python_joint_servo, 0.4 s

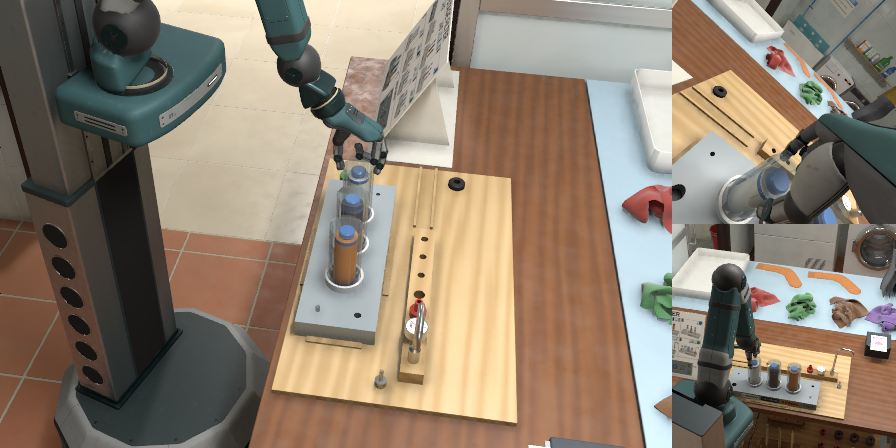R joints -14 24 140 -21 0, 465 113 174, 0 0 -100, 97 24 0, 35, tips 13 12 124, 16 79 126, 6 44 69. Torso joints 776. Base. Camera 922 -1009 1096, -31 68 -66, 90 43 3
arm.servo_j([-0.236, 0.425, 2.440, -0.368, -0.005])
arm.gripper.move(0.035)
arm.move_thumb(0.013, 0.012, 0.124)
arm.move_index(0.016, 0.079, 0.126)
arm.move_middle(0.006, 0.044, 0.069)
torso.move(0.776)
base.move(0.000, 0.000, 0.000)

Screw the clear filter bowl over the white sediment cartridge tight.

arm.servo_j([-0.221, 0.424, 2.440, -0.367, -0.003])
arm.gripper.move(0.041)
arm.move_thumb(0.018, 0.007, 0.124)
arm.move_index(0.014, 0.083, 0.125)
arm.move_middle(0.006, 0.044, 0.068)
